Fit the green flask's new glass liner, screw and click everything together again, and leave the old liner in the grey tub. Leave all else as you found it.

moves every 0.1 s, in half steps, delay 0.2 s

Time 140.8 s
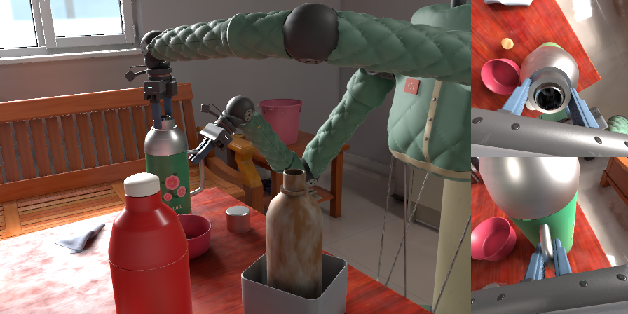C517 R463603578431563464454500589014e563647673 L446572569500600500540500592059e540508484

L505514498500610500500
L505514498500612500500
L505514498500610500500
L503514497500612500500
L503514497500606500500
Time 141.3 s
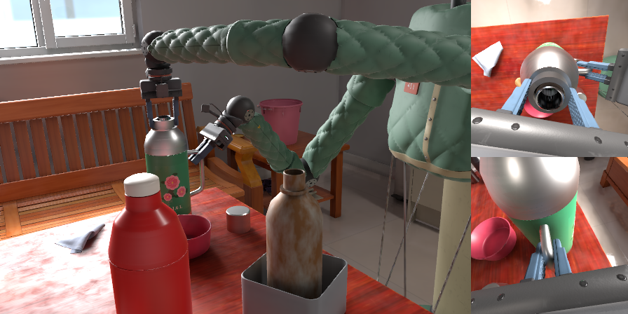C517 R463603578431563464454500589014e563647673 L446573569500600500599500515059e540513483

L503514497500594500500
L503514497500586500500
L503514497500576500500
L503514497500564500500
L504512495500552500500
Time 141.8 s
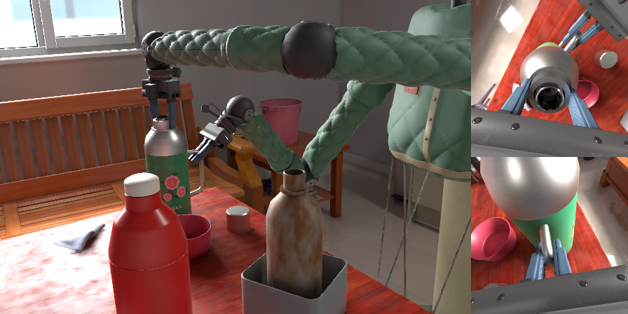C517 R463603578431563464454500589014e563647672 L446573569500600500574500433059e539516483

L506510496500536500500
L504510495500524500500
hold
hold
L506500496500512500526
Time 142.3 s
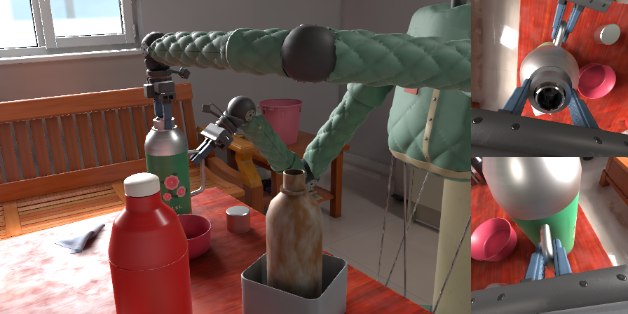C517 R464603577430562464455501589014e564648672 L446573569500600500548500412058e539518483

L506490496
L506488496
hold
hold
hold
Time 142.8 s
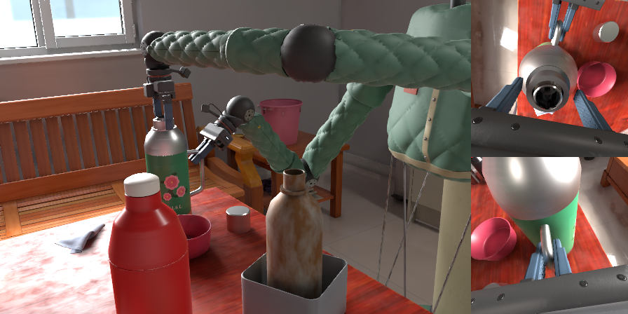C517 R463603578431562464454501589014e563647673 L446572569500600500544500410084e539517482

hold
L503480497
L502464494500496500500e498486516
L497462486500486500500
L495474476500476500500
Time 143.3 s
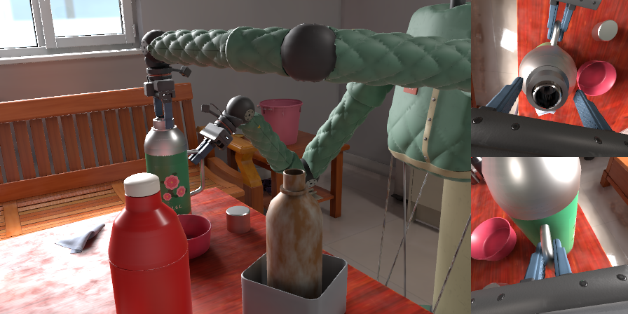C517 R463603578431562464454500589014e563647673 L446571568500600500543500410084e540516482

L490488461500464500500
L484498450499452502478
L480508438499440502500
L479516431500432500500
L476532423500422500500
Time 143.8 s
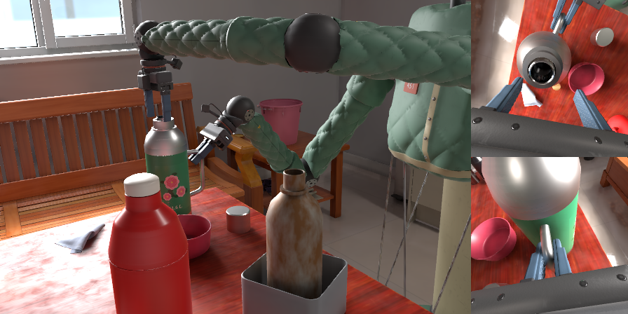C517 R463603578431562464454500589014e564647673 L443566561500600500565500424078e541512479

L475548425500414500500
L478562428500410500500
L482572438500408500500
L485584448499406502500
L487590458499406502500
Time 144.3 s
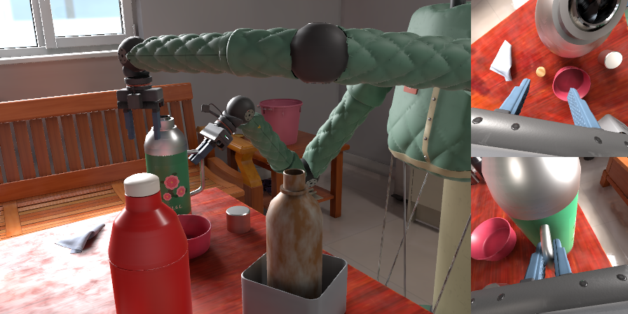C517 R463603578431562464454500589014e564647673 L436577542501600500599499488062e542517472

L491592468500408500500
L497594477500410500500e490556518
L498590484499414502500e492554518
L499582487499420502500e489550521
L501570492499432502500
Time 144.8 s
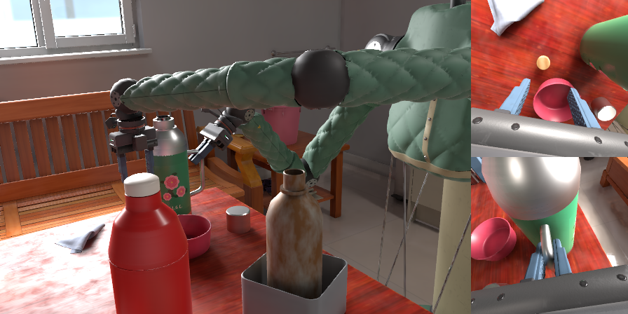C517 R463603578431562464454500589014e564647673 L433602531501600500573499568062e542529469

L502562494500442500500
L502550496500452500500
L502540496500462500500
L503526499499472502500
L503514499499482502500
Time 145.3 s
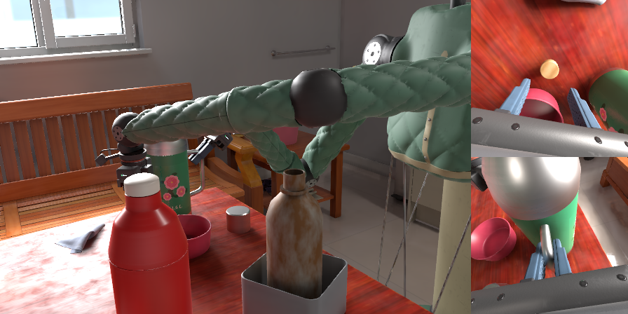C517 R463603578431562464454500589014e563647673 L432621529501600500521500598062e542538471

L504506500
hold
hold
hold
L497510501
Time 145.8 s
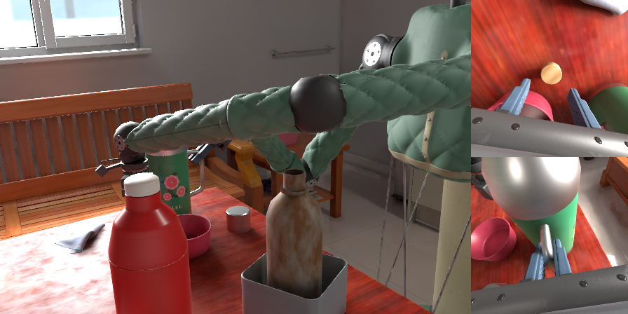C517 R463603578431562464454500589014e563647673 L432626529500600500506500600062e541540471

L493526501502498501500
L491538501
L492540499
L494534500
L500524500
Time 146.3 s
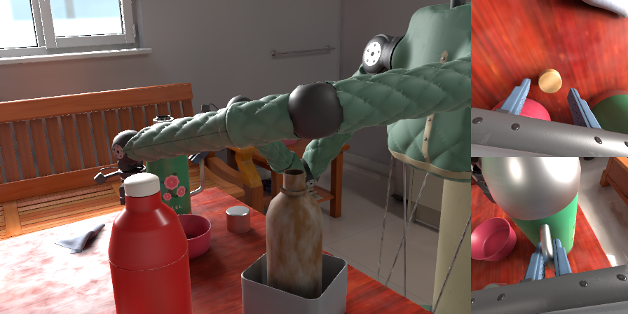C517 R463603578431562464454500589014e563647673 L430633529500600501506499600062e541544474

L503510499
L503500499
hold
L503496499500500500460
L503496499500500500460
L503496499500500500460
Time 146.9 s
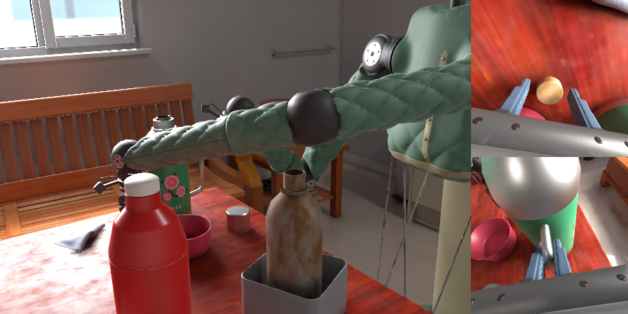C517 R463603578431562464454500589014e563647673 L429638529500600501506499600062e540548476

L504496500500500500461
hold
L503496499
L503490499
L503478499
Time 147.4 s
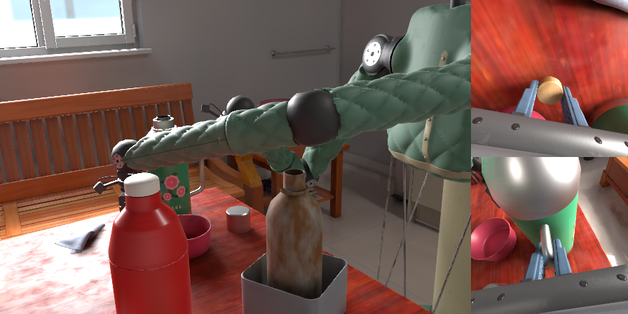C517 R463603578431562464454500589014e563647673 L429638530500600500506500600037e540548477

L503470499
L503470499
L503478499
L503488499
hold
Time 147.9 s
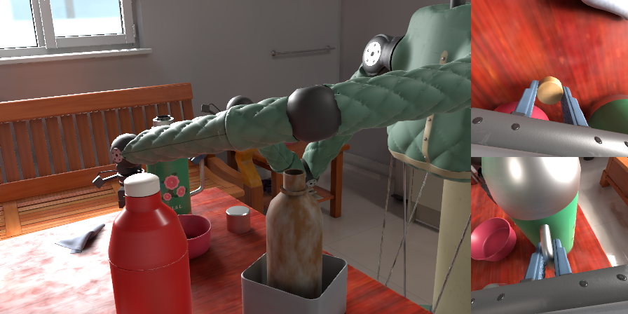C517 R463603578431562464454500589014e563647673 L429633529500600500506500600037e540546476

hold
L504476500
L504452500499502502500
L504424502499504502500
L506404502500506500500
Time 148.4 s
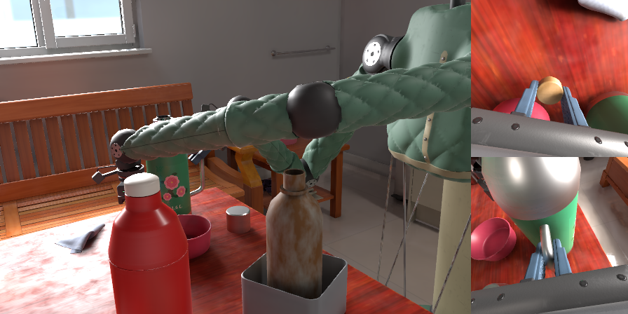C517 R463603578431562464454500589014e563647673 L429629530500600500506500600037e540544475

L505390504501506498500
L506386507500506500500
L508388512500504500500
L509388515500504500500
L511388520500506500500
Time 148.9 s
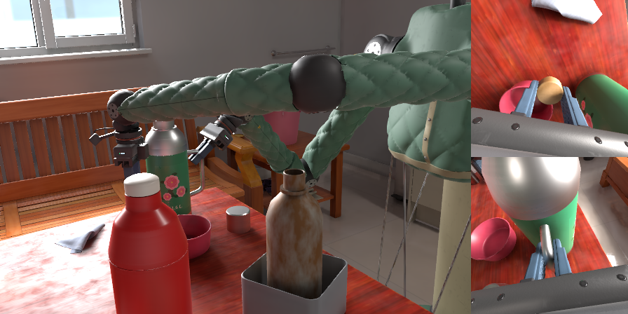C517 R463603578431562464454500589014e563647673 L430603531500600500511500599037e541531472

L513388525500506500500
L519396532501506498500
L522394542
L526402552500504500500
L529412560500506500500e496460542
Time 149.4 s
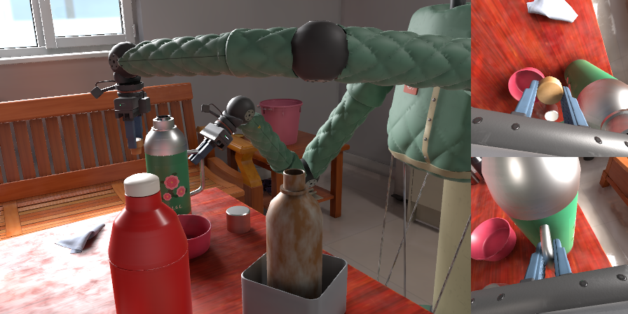C517 R463603578431562464454500589014e563647673 L433575538500600500516500599037e542516473

L534422570500506500500
L538436581500506500500
L541460589500506500500
L539480583500506500500
L532504563
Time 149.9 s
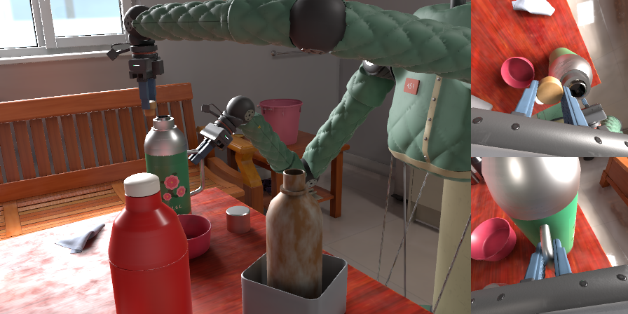C517 R463603578431562464454500589014e564647673 L441555557500600500521500598037e543503480

L521518539
L512526518
L507528505
L503526497
L503522497
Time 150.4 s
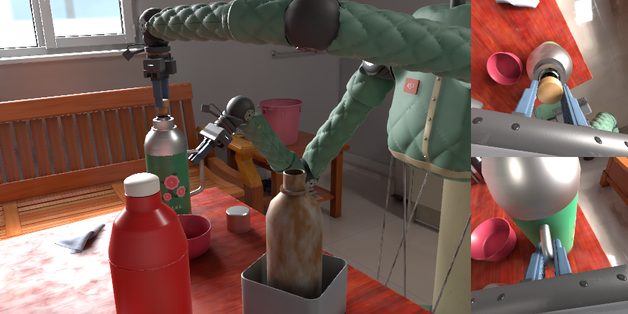C517 R463603578431562464454500589014e563647673 L446559569500600500523500597037e542502485

L503520499
L503518499
L504510500
hold
hold
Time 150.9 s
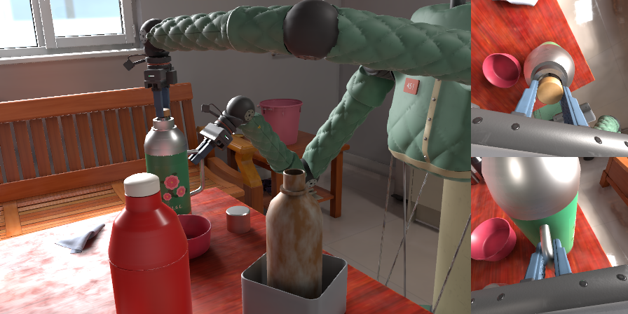C517 R463603578431562464454500589014e563647673 L446565569500600500523500597037e541506484

L503506499
L503516499
L503524499
L503532499
hold
L503532499
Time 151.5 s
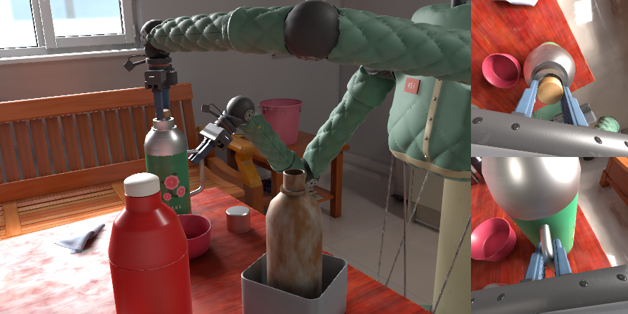C517 R463603578431562464454500589014e564647673 L446565569500600500523500597037e541507484

hold
hold
L503520499
L503508499
L503498499
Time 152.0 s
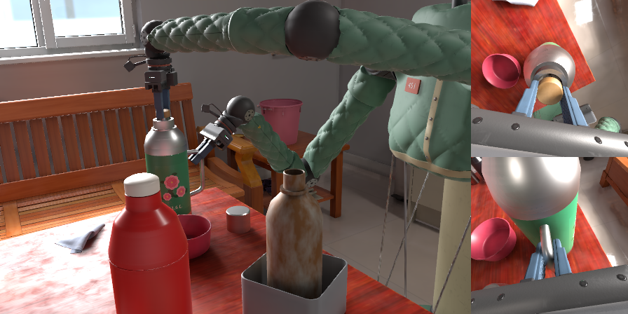C517 R463603578431562464454500589014e563647672 L446566569500600500523500597036e541507485

L503492499
L504490500
L504490500
hold
L505494498
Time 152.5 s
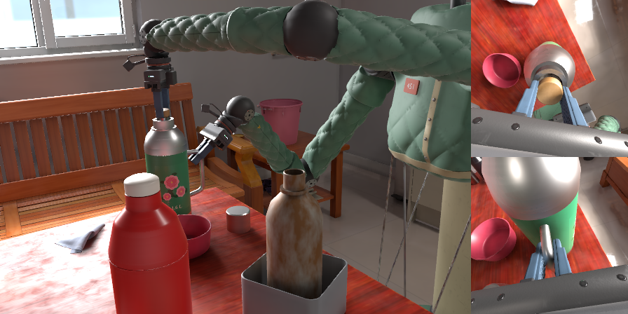C517 R463603578431562464454500589014e563647673 L446565569500600500523500597036e541506485

hold
hold
hold
L505496498
hold
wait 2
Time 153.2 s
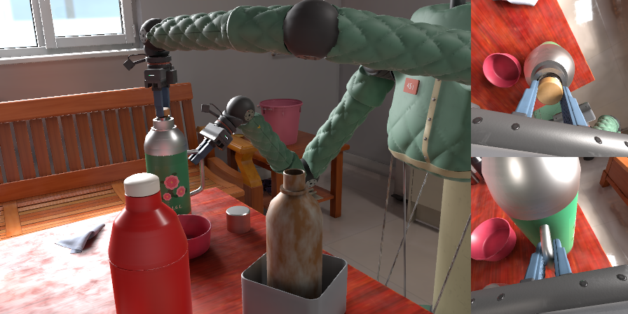C517 R463603578431562464454500589014e563647673 L446564569500600500523500597036e541506484

L503500499
L503502499500500500516
L503502499
hold
hold
L503494499
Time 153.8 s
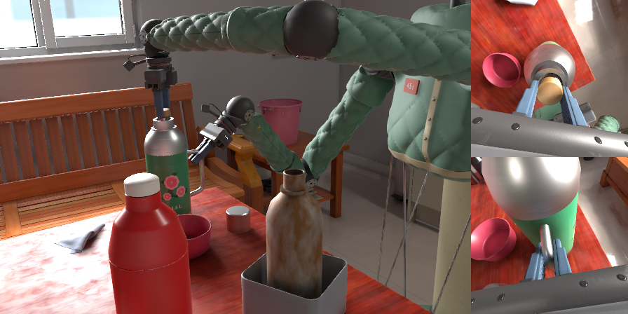C517 R463603578431562464454500589014e563647673 L446565569500600500523500597044e541506484

L503484499
L503472499
L503468497
L503470499
L503480499
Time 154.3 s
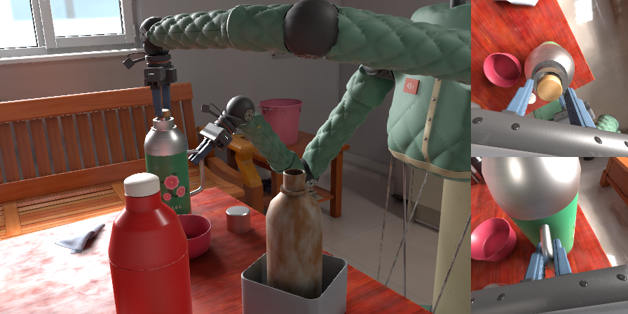C517 R463603578431562464454500589014e563647673 L446563569500600500523500597052e541505484

hold
hold
L503496499502500501460
L503496499502500501460
L503496497500500500460
L505498498500500500471
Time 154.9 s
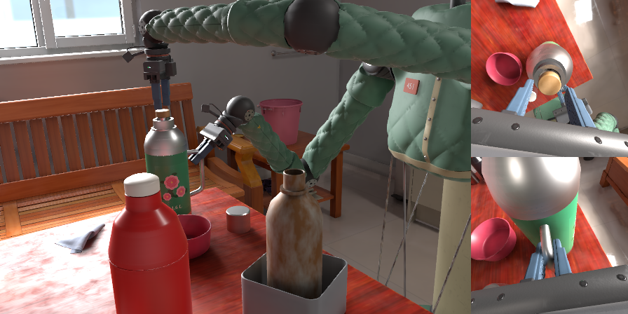C517 R463603578431562464454500589014e563647673 L446559569500600500523500597052e541503485

hold
L503496499
L503500499
L503510499
L503518499
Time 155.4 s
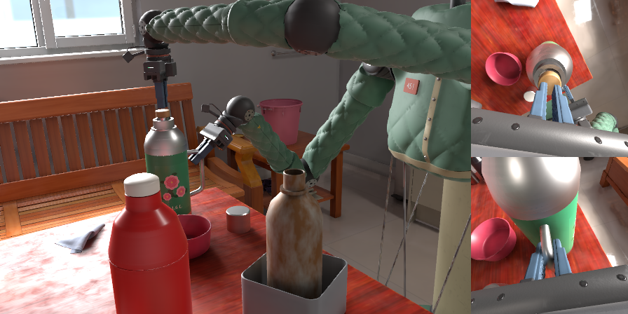C517 R463603578431562464454500589014e563647673 L446559569500600501523499597010e541504484

L503518499
L504520500
L504530500
L503532499
L503534499
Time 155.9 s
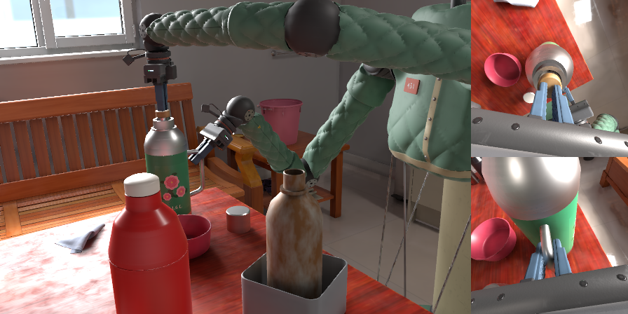C517 R463603578431562464454500589014e564647673 L446561569500600500523500597010e541505484

hold
hold
L503538499
L503544499
hold
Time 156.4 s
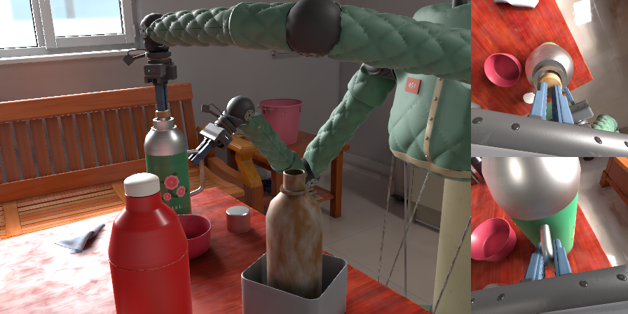C517 R463603578430562464454500589014e564647672 L446561569499600501523499597010e541505485

L503544499
hold
hold
L503522499
L505504498
L516486494499500502500
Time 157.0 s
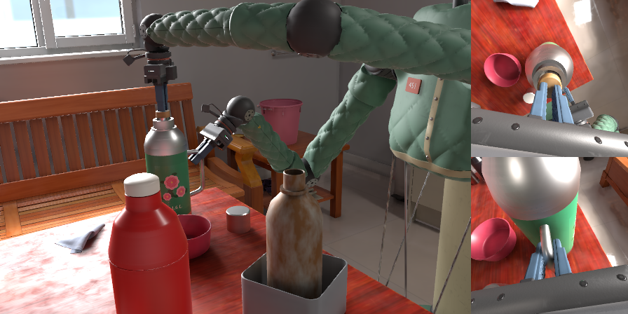C517 R463603578430562464454500589014e563647672 L446561569500600501523500597010e541506485

L530474486501500507500
L556480475504500512500
L579502466505500515540e531488411
L589524459504498517540
L589536459505498519540
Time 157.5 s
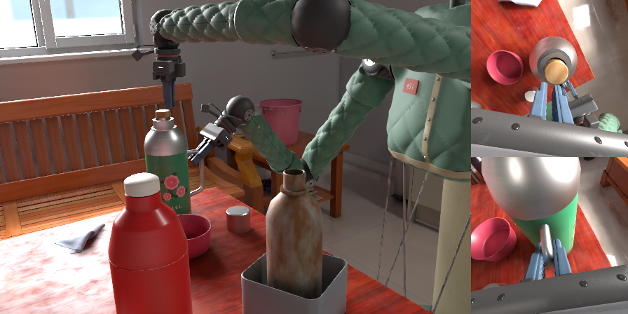C517 R463603578431562464454500589014e563647673 L454559566494600501523500597010e544502476

L590546460505498519540
L588550461504498517540
L584558464503498519523
L580564464505498519500
L572570467505498519500
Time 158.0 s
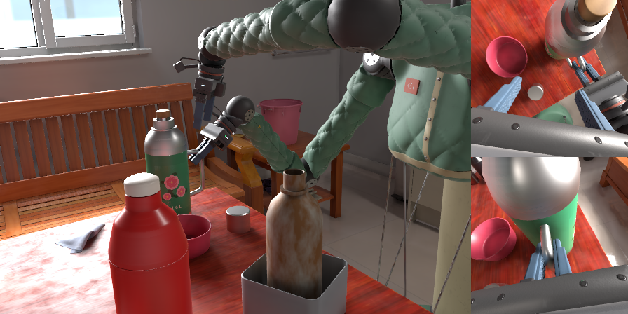C517 R463603578431562464454500589014e564647673 L477571555476597505521500598090e556500449

L568578467505498519500e529538447
L556586474503498519500
L546590478503498519500
L538598481503498519500
L530600484503498519500e503582477
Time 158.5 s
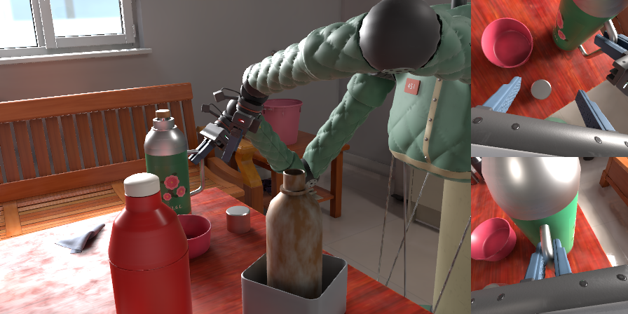C517 R463603578431562464454500589014e563647673 L494592547459591508519500598090e566508432

L519598491503498519500e500586485
L513596495504498517500e500590489
Re497502497 L506574496503498514500e500572496
L503544497502500510500
L504520500
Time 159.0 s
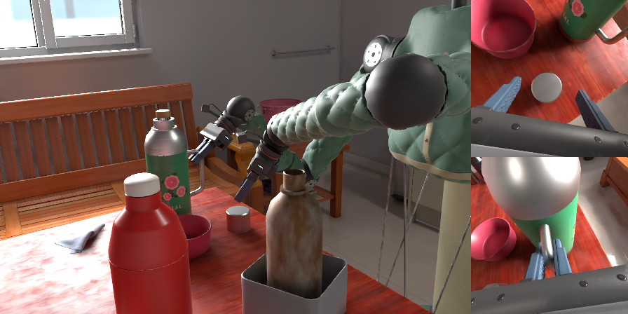C517 R463603578431562464454500589014e563648673 L499619544445583510517500599090e567529426

L505510498499500502500
hold
hold
hold
hold
L500496500
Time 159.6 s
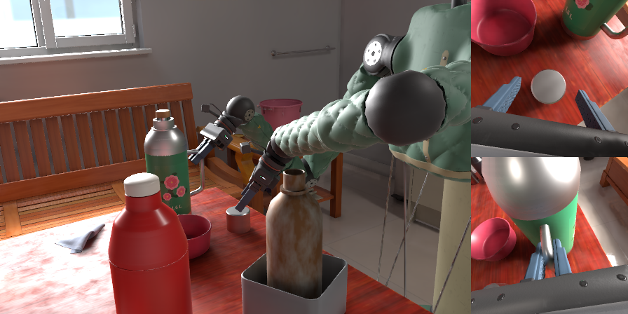C517 R463603578431562464454500589014e564647673 L499623544442581510517500599090e567535426

hold
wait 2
L497516501
L491536501e491528511
L487554501e490542513
L486558503e490544513
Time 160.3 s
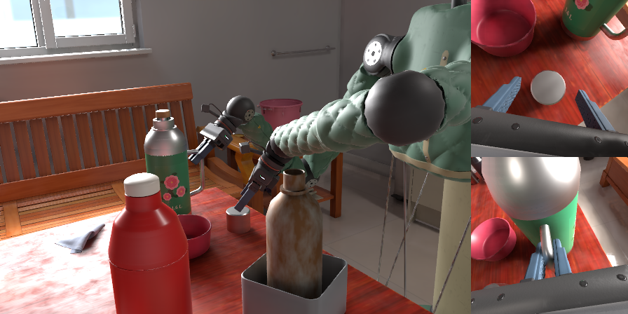C517 R463603578431562464454500589014e564647673 L499624544442581510517500599090e567536426

L492548503e493540512
L497532501e494526510
L501514498
hold
L503494499500500500460
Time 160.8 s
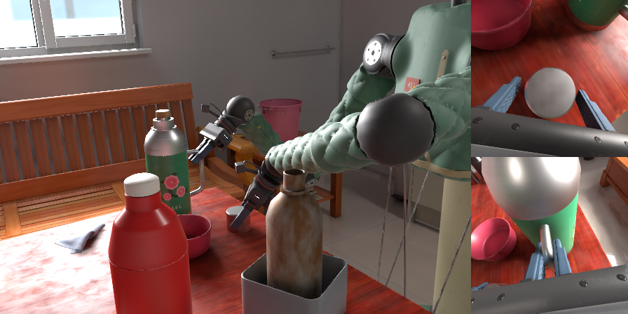C517 R463603578431562464454500589014e564647673 L495637545442581510517500599090e565545429

L503498499500500500460
L503498499500500500460
L503498499500500500460
L503496499500500500490
L503486499500500500490
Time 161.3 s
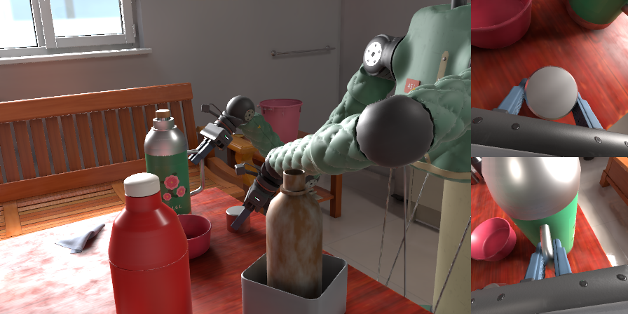C517 R463603578431562464454500589014e563648673 L495638545442581510517500599065e565545429

L501474498500500500490
L500470500
L502474501
L504484500
hold
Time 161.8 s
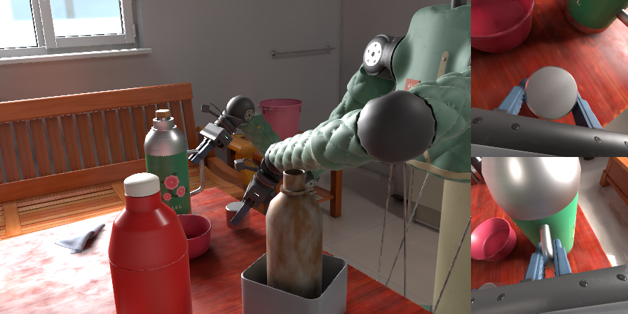C517 R463603578431562464454500589014e563648673 L495634545442581510517500599065e565543429

hold
hold
L500476500e497484503
Re498496499 L500452500501500503500e500470500
L499424502e502456494
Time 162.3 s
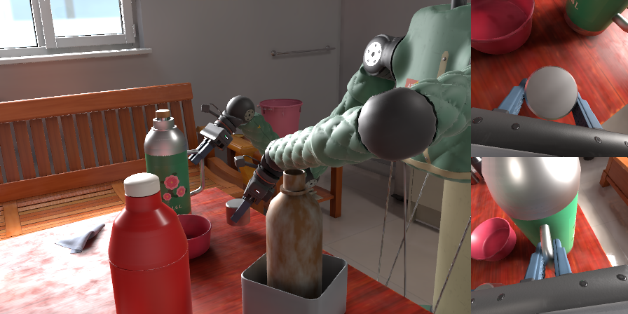C517 R463603578431562464454500589014e563648673 L495632545442581510517500599065e565542428

L497404501501502503500e507444494
Re497502497 L494392504e506434496
L491390505501502503500e507432499
L484382506500502504500e505426504
L483394510e504438506
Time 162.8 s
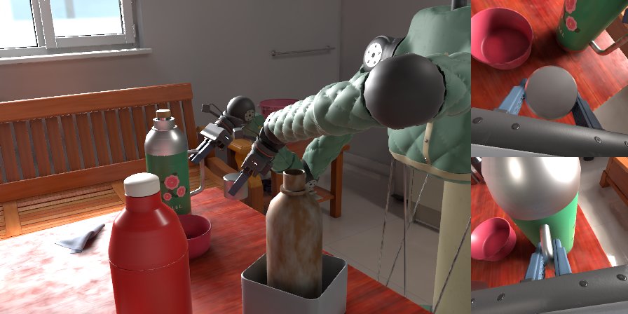C517 R463603578431562464454500589014e563648673 L494609546440580511518500598065e567529427

L475390513501502503500e502438512
L470394516501502503500e500442515
L462394519500502504500e495446522
L456402523e489458526
L445406527500502504500e484464534
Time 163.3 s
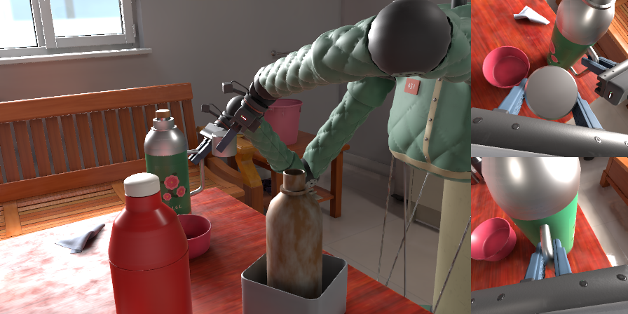C517 R463603578431562464454500589014e564647673 L487581549439578513520500598065e568509429

L438414530e479468541
L429420535502502505500e470478551
L424432538e467486553
L416444541500502504500e461494562
L413454544500502504500e456502569
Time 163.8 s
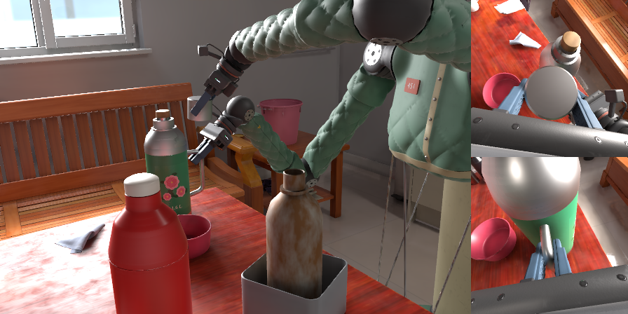C517 R463603578431562464454500589014e564647673 L470559557437576514521500598065e564497439

L418474542e455516566
L426488537502502505500e458524559
L451510525503502508500e469532539
L476526512502500510500e479536519
L497534501501500507500e487534505
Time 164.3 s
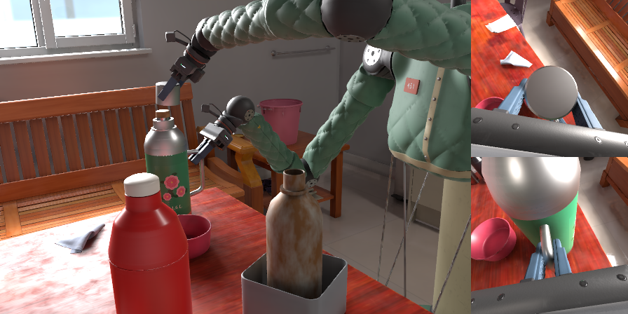C517 R463603578431562464454500589014e564647673 L447551568435574516523500597065e555496455

L503534497502500505500e491530501
L505532498
L504528500
L500518500
L497508501
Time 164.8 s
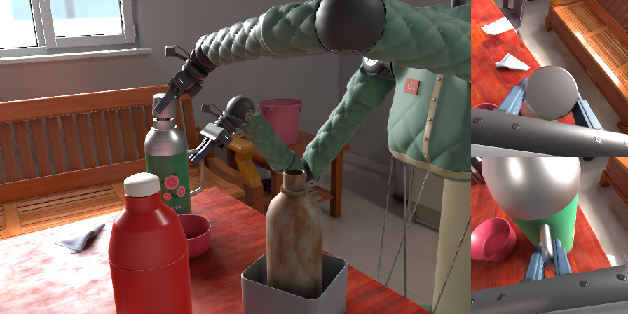C517 R463603578430562464454500589014e564647673 L446561569431571517523499597065e552502456

L497502501
L497498501
L497500501500500500500
L497502501499500497500
L497506501499500493500
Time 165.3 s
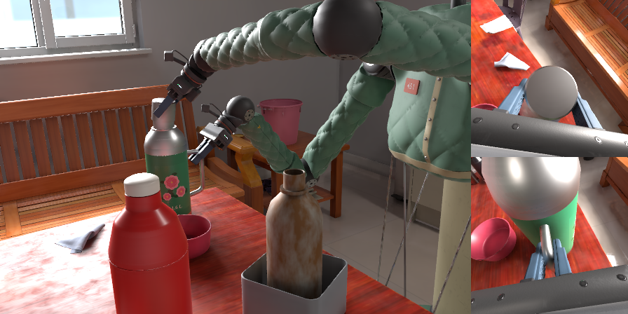C517 R463603578431562464455500589014e563647673 L445563570432571516523500597065e551504456

L497508501498500490500
L500512500497500486500
L502512501498500484500
L502512501499500491500
L503512499500500496500
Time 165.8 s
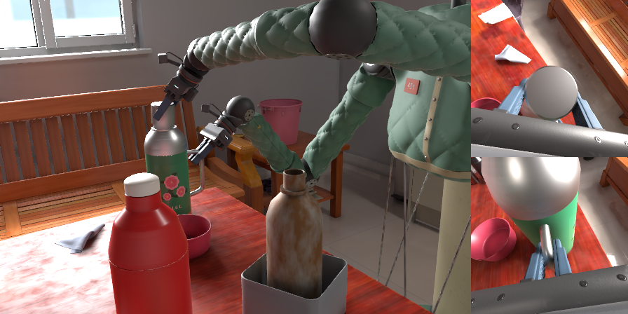C517 R463603578431562464454501589014e563647672 L444566570440578514523500597065e550504459

hold
hold
hold
L500506500
L499516502
L497524501
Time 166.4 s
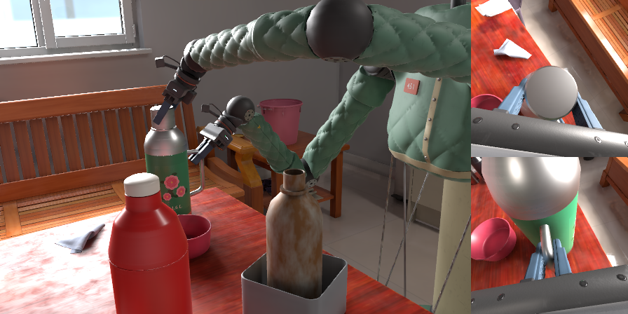C517 R463603578431562464454500589014e563647673 L444568570443581514523500597065e549505461

L496532500
L495532502
hold
hold
L497520501e495512507
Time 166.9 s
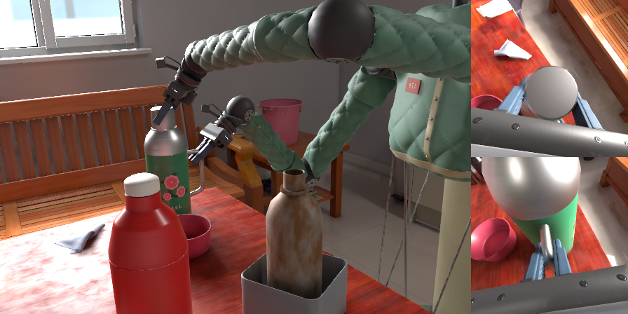C517 R463603578430562464454500589014e564647673 L444569570442580513522500597065e549506461

L499510502
L502500501
L504492500
L504490500
hold
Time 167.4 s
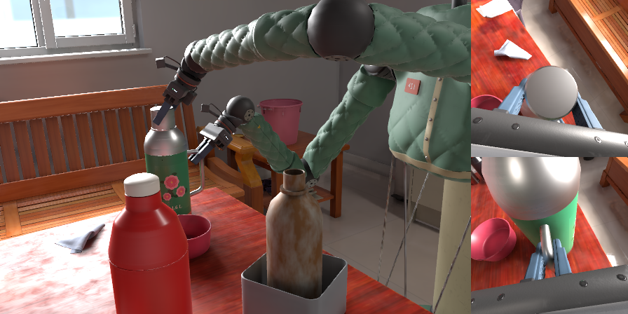C517 R463603578431562464454500589014e563647672 L444569570442580513522500597065e549505461

hold
hold
R503498497501498503539 L504490500501502498525
hold
hold
R503498499502500501500
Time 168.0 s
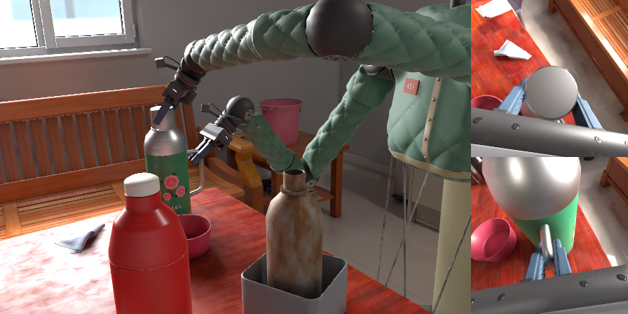C517 R463603578431562464454501589014e563647673 L444569570442580513523500597065e549504461

R502496501502500501500
hold
R503498499
hold
R512490503 L507486499
